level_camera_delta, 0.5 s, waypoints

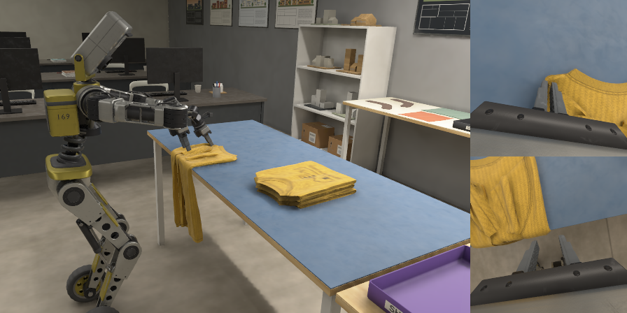R -207 536 1690, 29 94 16, 47 0 -88, 40. L -117 627 2049, 45 86 23, 46 -1 -89, 7. Base. Camera 646, 1 32 95, 100 -3 0

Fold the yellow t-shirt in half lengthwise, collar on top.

R595496553504500492500 L499503501500500501501 B500500500
